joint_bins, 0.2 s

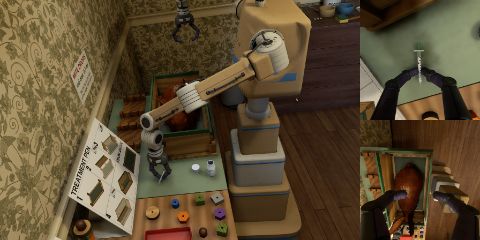R joints 143 34 -125 121 -66 35 -12, 330 -262 385, 0 0 -100, -100 -6 0, 49, tips 0 -33 131, 0 33 132. L joints 73 14 -124 36 -51 18 109, 472 314 19, 0 0 -100, -97 26 0, 3, tips 0 9 146, 0 -10 146. Torso joints 621. Base. Camera 245 1166 984, 10 -79 -61, -99 -3 -12

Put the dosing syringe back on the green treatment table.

128 128 128 128 128 128 128 100 128 128 128 128 128 128 125 125 126 121 130 131 127 0 128 128 128 128 128 128 128 128 128 128
